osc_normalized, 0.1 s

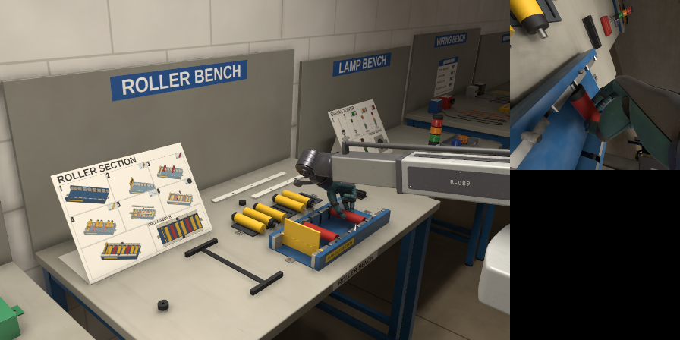R 622 -53 47, -47 -3 -88, 5 -100 1, 25, tips 15 27 122, 24 67 123, 7 66 122, -8 29 64, -17 31 57. Base. Camera -115 1110 704, 66 -66 -35, -70 -71 1

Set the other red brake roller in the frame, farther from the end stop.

[0.000, 0.000, 0.000, 0.000, 0.000, 0.000, 0.77, -0.006, -0.069, 0.019, 0.006, 0.044, 0.006, 0.006, 0.031, 0.006, 0.000, 0.000, 0.000, 0.000, 0.000, 0.000, 0.000, 0.000, 0.000]
